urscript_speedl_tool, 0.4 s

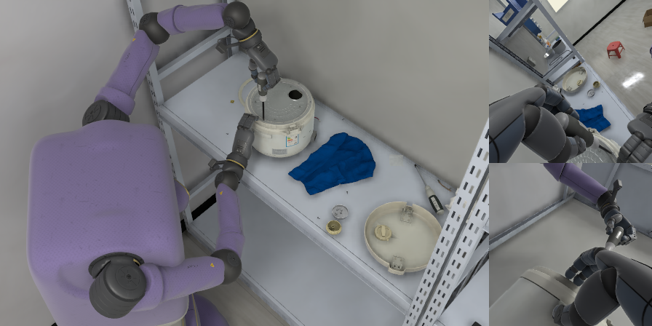R -52 1301 1163, 44 33 83, 15 -94 30, 42, tips 17 15 105, 26 72 106, 7 72 106. L -12 1101 1150, -4 100 6, -80 -7 60, 21, tips 17 -21 105, 26 -58 106, 7 -58 106. Camera 1445, -4 79 62, 100 6 0

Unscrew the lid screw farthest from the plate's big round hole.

speedl(in_tool([0.000, 0.000, 0.000, 0.00, 0.00, 0.00]), a=5) # right
rq_move(143) # right
set_thumb([0.001, -0.008, 0.001]) # right
set_index([0.000, 0.003, 0.002]) # right
set_middle([0.000, 0.000, 0.000]) # right
speedl(in_tool([-0.018, 0.009, 0.002, -0.05, 0.09, -1.67]), a=5) # left
rq_move(235) # left
set_thumb([0.000, 0.000, 0.000]) # left
set_index([0.000, 0.000, 0.000]) # left
set_middle([0.000, 0.000, 0.000]) # left
